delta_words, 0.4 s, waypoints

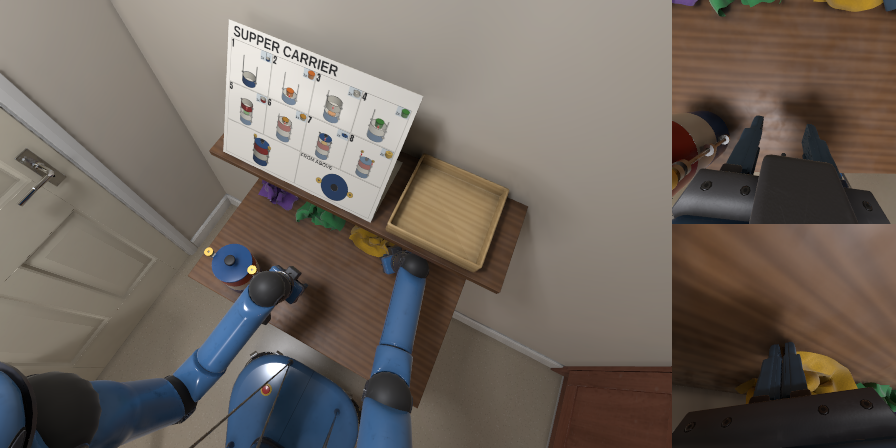R 189 1020 323, -11 91 40, -96 0 -28, 6. L -100 905 216, 16 94 30, 79 6 -61, 50. Base. Camera 1037, 2 92 40, 100 -2 0

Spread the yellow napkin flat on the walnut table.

R right 0 tipaway 0 close 3 B500500500
